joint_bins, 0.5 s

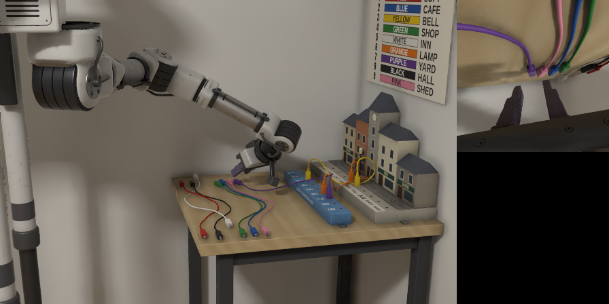R joints -64 89 118 81 -56 -102 41, 663 416 42, -35 73 -59, -90 -44 -1, 32. Torso joints 680. Base. Camera 318 -1146 517, 19 95 -25, 98 -19 0

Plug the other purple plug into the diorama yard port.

122 125 133 138 137 140 130 43 128 128 128 128
